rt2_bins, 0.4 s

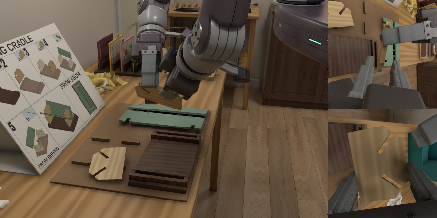R 481 -4 192, 13 71 -69, 15 67 72, 77. L 446 71 230, 17 -78 -61, -45 -61 66, 30. Base. Camera 567 754 487, -14 -90 -41, -99 15 0

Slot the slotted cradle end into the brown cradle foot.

0 128 128 128 128 128 128 73 131 102 108 128 128 128 174 128 128 128
